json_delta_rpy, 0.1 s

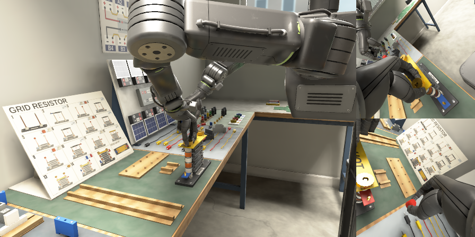R 459 -161 159, 0 0 -100, 88 48 0, 5, tips 13 27 104, 13 52 105, 5 38 53, -8 34 48, -18 34 44. L 399 45 134, 0 0 -100, 14 99 0, 19, tips 15 -24 104, 20 -54 105, 5 -56 105, -8 -36 47, -18 -35 43. Base. Camera 133 766 378, 38 -90 -22, -92 -38 -2

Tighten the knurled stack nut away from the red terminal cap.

{"right": {"position": {"x": 0.0, "y": 0.4, "z": 0.1}, "grip": 0.00}, "left": {"rotation": {"roll": 0.0, "pitch": 0.0, "yaw": -1.4}, "grip": 0.05}}
